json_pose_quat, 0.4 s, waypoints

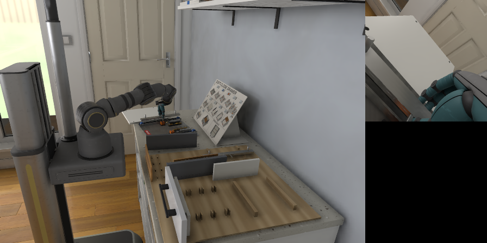R 424 488 53, 3 1 -100, -20 98 0, 18, tips 13 24 104, 20 55 106, 5 55 105. Base. Camera 177 -1020 627, 23 90 -37, 97 -24 2
{"arm": {"position": [0.424, 0.488, 0.053], "rotation": [0.014, -0.101, 0.995, 0.004], "gripper": 0.018, "thumb": [0.013, 0.024, 0.104], "index": [0.020, 0.055, 0.106], "middle": [0.005, 0.055, 0.105]}, "base": [0.000, 0.000, 0.000]}

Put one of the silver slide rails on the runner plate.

{"arm": {"position": [0.423, 0.491, 0.050], "rotation": [0.019, -0.106, 0.993, -0.056], "gripper": 0.003, "thumb": [0.016, 0.049, 0.094], "index": [0.018, 0.041, 0.101], "middle": [0.004, 0.043, 0.101]}}
